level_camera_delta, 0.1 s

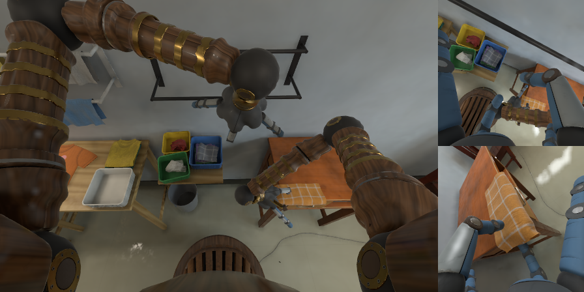R 320 864 306, 77 60 22, -62 79 -1, 48, tips 0 -34 179, 146 0 158, 0 34 179, -146 0 157. L 59 418 401, 0 88 47, 33 -45 83, 60, tips 0 39 179, 145 0 158, 0 -40 179, -146 0 158. Base. Head 0 54. Camera 860, 0 82 58, 100 0 0

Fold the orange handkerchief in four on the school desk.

R498498500500500500491t500505500i500500500m500495500r500500500 L500500500500500500501t500500500i500500500m500500500r500500500
